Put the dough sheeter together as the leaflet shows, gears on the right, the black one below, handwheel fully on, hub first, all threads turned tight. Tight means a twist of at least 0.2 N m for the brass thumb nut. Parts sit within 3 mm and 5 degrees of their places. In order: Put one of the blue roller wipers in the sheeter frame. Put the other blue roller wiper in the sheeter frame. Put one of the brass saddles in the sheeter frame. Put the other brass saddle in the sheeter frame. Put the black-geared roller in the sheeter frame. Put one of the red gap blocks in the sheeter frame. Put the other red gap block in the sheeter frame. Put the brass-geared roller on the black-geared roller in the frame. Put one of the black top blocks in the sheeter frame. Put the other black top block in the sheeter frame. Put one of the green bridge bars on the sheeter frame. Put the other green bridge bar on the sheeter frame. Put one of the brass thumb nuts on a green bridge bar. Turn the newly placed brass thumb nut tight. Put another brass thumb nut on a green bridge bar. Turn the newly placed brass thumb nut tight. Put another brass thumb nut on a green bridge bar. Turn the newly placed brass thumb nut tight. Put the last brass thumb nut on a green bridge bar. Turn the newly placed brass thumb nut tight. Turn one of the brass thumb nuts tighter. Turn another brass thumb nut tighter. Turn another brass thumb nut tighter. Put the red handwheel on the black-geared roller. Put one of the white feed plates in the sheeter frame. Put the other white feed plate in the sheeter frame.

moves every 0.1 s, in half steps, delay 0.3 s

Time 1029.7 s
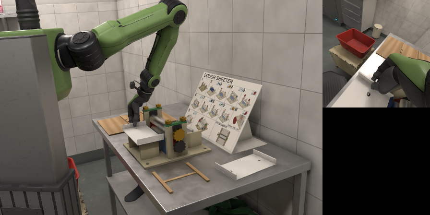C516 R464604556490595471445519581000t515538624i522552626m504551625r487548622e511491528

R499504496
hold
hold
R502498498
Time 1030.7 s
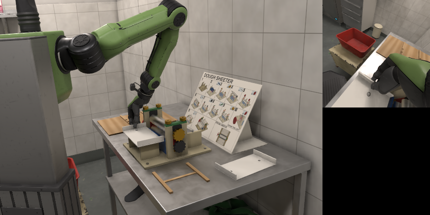C516 R464606556490595471445519581000t515538624i522552626m504551625r487548622e511493528

Rt500498500i501504500m500504500r500504500
Rt500497499i500504500m500505500r500505500
Rt500493500i500510500m500510500r501510500
Rt500495500i499508500r501509499
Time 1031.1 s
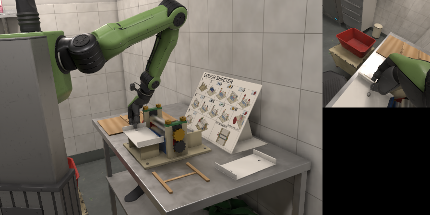C516 R464606556490595471445519581003t516535625i522554626m504552625r487549622e511492528

Rt500498500i499505500r500509500
hold
hold
Rr500501500
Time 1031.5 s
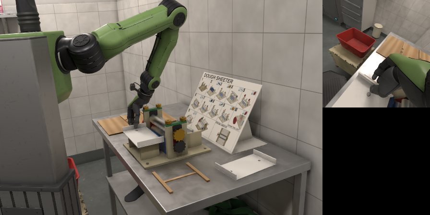C516 R464606556490595471445519581018t515529624i521563626m504562625r488560621e511492528

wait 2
R502494498
R502482498e500484500
R499468496e502470498
R499464496e502464498
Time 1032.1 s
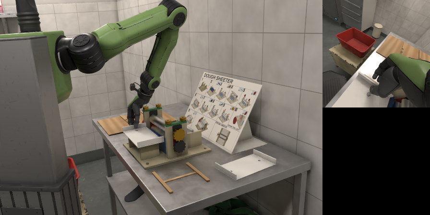C516 R464606556490595471445519581019t515530624i521564626m504563625r488564622e511492528

R501470496e502472500
hold
hold
hold
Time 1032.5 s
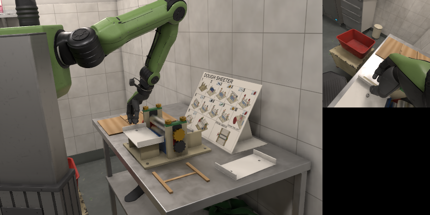C516 R464600556490595471445519581019t515530624i521564626m504563625r488564622e511487528

hold
hold
R497476513499502506500t500496500i500504500m500505500r500505500
R496454529498504511500t500495500
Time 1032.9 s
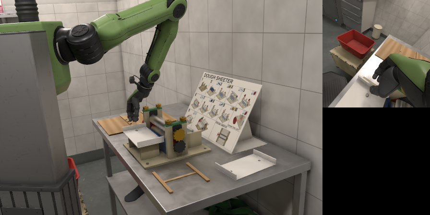C516 R464599556490595471445519581019t515530624i521564626m504563625r488564622e511485528

R505436544495506513500i500504500
R518428554493508516500
R543436556493512516500
R567452553495516513500
